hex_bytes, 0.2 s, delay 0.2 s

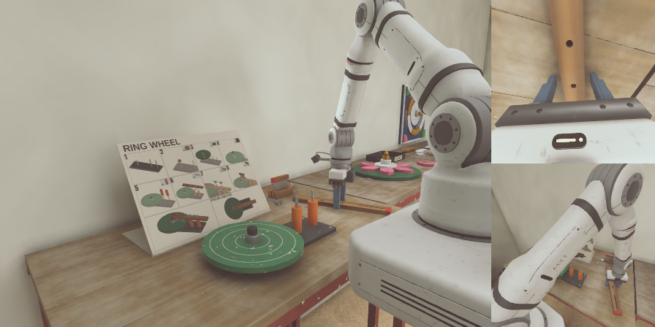R 307 355 1011, 0 100 0, 50 0 86, 60. Base. Camera 370, -1 20 98, 100 3 0

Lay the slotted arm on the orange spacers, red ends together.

800800800800800800D0B800800800
